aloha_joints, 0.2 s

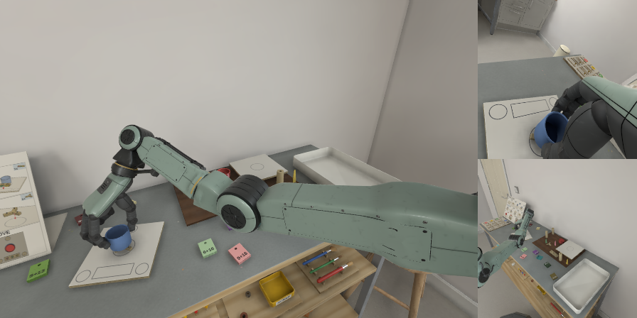R joints -34 69 43 39 -101 -67, 609 513 66, -3 2 -100, -39 92 3, 49, tips 20 22 149, 31 90 150, 8 89 149, -13 51 67. Torso joints 449. Base. Camera 77 376 500, 81 -36 -46, -43 -90 -5
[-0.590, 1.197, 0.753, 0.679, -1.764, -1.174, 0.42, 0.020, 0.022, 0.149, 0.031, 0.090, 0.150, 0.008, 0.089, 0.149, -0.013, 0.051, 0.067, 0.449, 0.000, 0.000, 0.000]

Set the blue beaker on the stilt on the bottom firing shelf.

[-0.589, 1.193, 0.749, 0.680, -1.757, -1.181, 0.30, 0.021, 0.036, 0.147, 0.030, 0.082, 0.149, 0.008, 0.081, 0.147, -0.013, 0.051, 0.068, 0.449, 0.000, 0.000, 0.000]
